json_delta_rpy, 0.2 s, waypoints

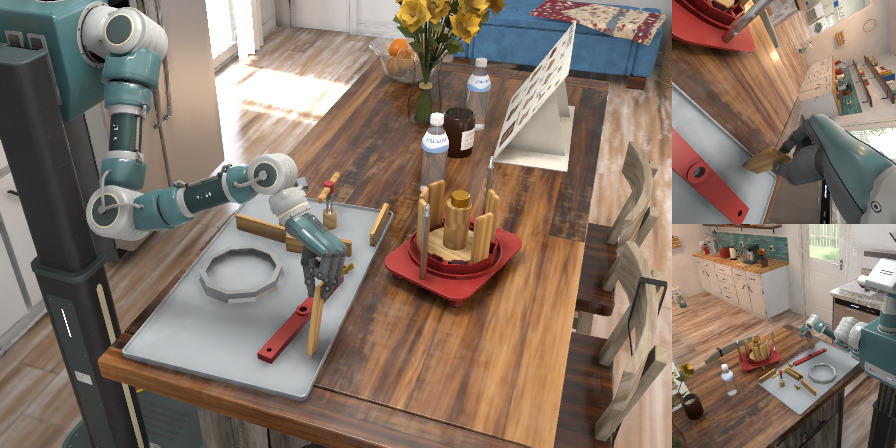R -152 -637 124, -42 -3 -91, 6 -100 0, 0, tips 15 34 125, 16 56 126, 7 44 71, -10 40 63, -22 39 57. Base. Camera -1012 -1026 904, 77 32 -56, 37 -93 -2

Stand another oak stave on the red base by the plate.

{"arm": {"position": {"x": 0.9, "y": -0.3, "z": 19.4}, "rotation": {"roll": -0.2, "pitch": 8.3, "yaw": 0.0}, "thumb": {"thumb_x": 0.4, "thumb_y": 4.3, "thumb_z": -1.1}, "index": {"index_x": 0.0, "index_y": -4.9, "index_z": -1.1}, "middle": {"middle_x": 0.0, "middle_y": 0.0, "middle_z": -0.1}, "ring": {"ring_x": 0.0, "ring_y": 0.1, "ring_z": 0.6}, "little": {"little_x": 0.2, "little_y": 0.0, "little_z": -0.1}}}
